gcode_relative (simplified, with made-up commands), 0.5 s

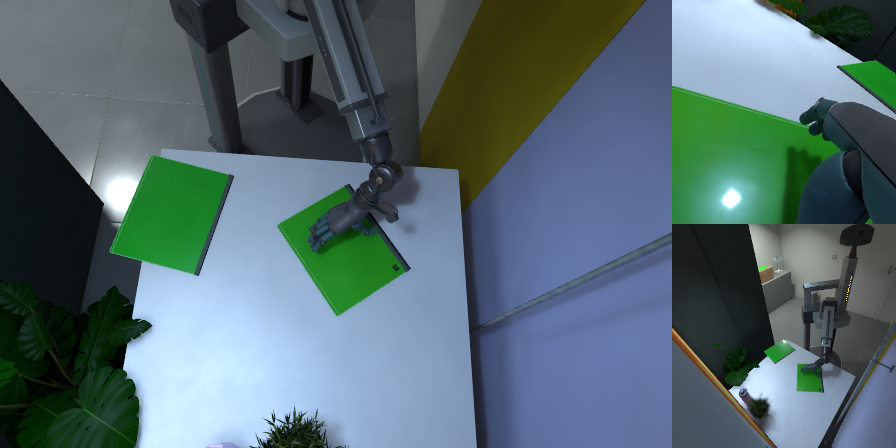R 515 -285 780, 27 -14 -95, -41 -91 2, 93, tips 15 -34 108, 21 126 103, 3 127 107, -13 129 103, -30 120 83. Camera 736 -682 2030, -20 31 -93, 68 72 9

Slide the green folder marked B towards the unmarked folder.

G91 G1 X0.9 Y2.0 Z-7.2 A-0.2 B-0.2 C0.0 S93.1
M100 (index) 0.0 1.0 -0.6
M100 (middle) 0.5 1.1 -0.3
M100 (little) -0.7 2.7 -3.7
